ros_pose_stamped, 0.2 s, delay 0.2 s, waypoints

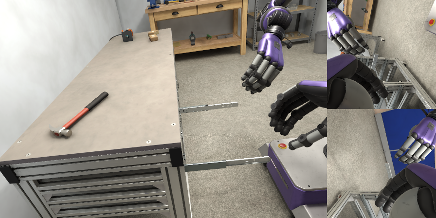R 493 -94 713, 65 0 -76, 0 100 0, 48, tips 26 45 218, 37 119 219, 7 119 219, -22 120 213, -48 123 191. L 494 300 713, 65 -1 -76, 0 100 -1, 48, tips 26 -45 218, 37 -119 219, 7 -119 219, -22 -120 213, -48 -123 191. Camera 832 874 1208, 9 -86 -50, -99 -1 -15
right_pose: {position: {x: 0.4934, y: -0.0944, z: 0.7133}, orientation: {x: -0.002, y: 0.939, z: 0.001, w: 0.345}}
right_gripper: {position: 0.0483}
right_thumb: {thumb_x: 0.0262, thumb_y: 0.0447, thumb_z: 0.2176}
right_index: {index_x: 0.0370, index_y: 0.1194, index_z: 0.2192}
right_middle: {middle_x: 0.0068, middle_y: 0.1190, middle_z: 0.2194}
right_ring: {ring_x: -0.0218, ring_y: 0.1199, ring_z: 0.2126}
right_little: {little_x: -0.0484, little_y: 0.1231, little_z: 0.1912}
left_pose: {position: {x: 0.4936, y: 0.3000, z: 0.7134}, orientation: {x: 0.000, y: 0.939, z: -0.004, w: 0.344}}
left_gripper: {position: 0.0479}
left_thumb: {thumb_x: 0.0262, thumb_y: -0.0448, thumb_z: 0.2179}
left_index: {index_x: 0.0371, index_y: -0.1192, index_z: 0.2192}
left_middle: {middle_x: 0.0066, middle_y: -0.1187, middle_z: 0.2191}
left_ring: {ring_x: -0.0218, ring_y: -0.1198, ring_z: 0.2125}
left_little: {little_x: -0.0484, little_y: -0.1233, little_z: 0.1913}

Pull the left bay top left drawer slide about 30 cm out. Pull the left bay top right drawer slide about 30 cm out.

right_pose: {position: {x: 0.4943, y: -0.0932, z: 0.7126}, orientation: {x: 0.000, y: 0.940, z: 0.002, w: 0.342}}
right_gripper: {position: 0.0484}
right_thumb: {thumb_x: 0.0262, thumb_y: 0.0443, thumb_z: 0.2176}
right_index: {index_x: 0.0370, index_y: 0.1200, index_z: 0.2195}
right_middle: {middle_x: 0.0069, middle_y: 0.1191, middle_z: 0.2194}
right_ring: {ring_x: -0.0218, ring_y: 0.1205, ring_z: 0.2133}
right_little: {little_x: -0.0484, little_y: 0.1233, little_z: 0.1912}
left_pose: {position: {x: 0.4947, y: 0.2997, z: 0.7119}, orientation: {x: -0.006, y: 0.940, z: 0.000, w: 0.341}}
left_gripper: {position: 0.0480}
left_thumb: {thumb_x: 0.0258, thumb_y: -0.0454, thumb_z: 0.2181}
left_index: {index_x: 0.0371, index_y: -0.1194, index_z: 0.2192}
left_middle: {middle_x: 0.0066, middle_y: -0.1188, middle_z: 0.2191}
left_ring: {ring_x: -0.0218, ring_y: -0.1202, ring_z: 0.2132}
left_little: {little_x: -0.0484, little_y: -0.1235, little_z: 0.1913}
